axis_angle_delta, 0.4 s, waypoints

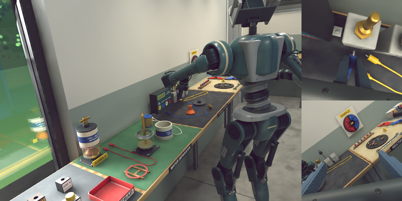R 279 -341 188, 96 26 -7, 22 -91 -34, 110. L 542 197 46, 27 20 -94, 59 -81 0, 13. Base. Camera -924 919 567, 90 -30 -31, -34 -93 -10

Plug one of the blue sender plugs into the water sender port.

left position: 0.7 0.7 0.1; rotation: 0.52 -0.28 -0.81 0.4; gripper: 0.0
base: 0.0 0.0 0.0
